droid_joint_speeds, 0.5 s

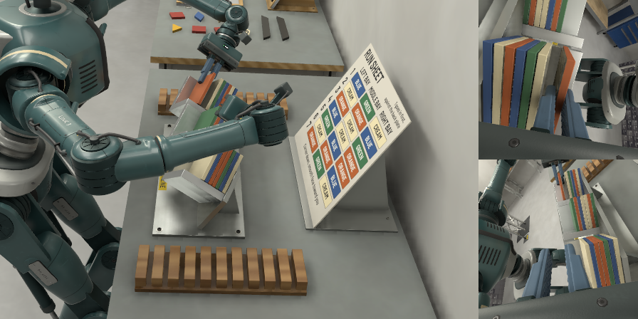R joints 95 61 -87 81 -23 92 -43, 444 -227 307, -29 86 -42, 82 0 -57, 18. L joints 101 60 -111 95 150 -80 127, 394 194 179, -40 -71 -58, -82 0 57, 9. Torso joints 380. Base. Camera 376 -1442 982, 6 84 -54, 100 -3 7

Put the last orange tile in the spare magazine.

[0.00, 0.00, 0.00, 0.00, 0.00, 0.00, 0.00, 0.83, 0.01, 0.00, 0.00, -0.01, 0.00, -0.01, 0.00, 0.78, 0.000, 0.000, 0.000, 0.000]
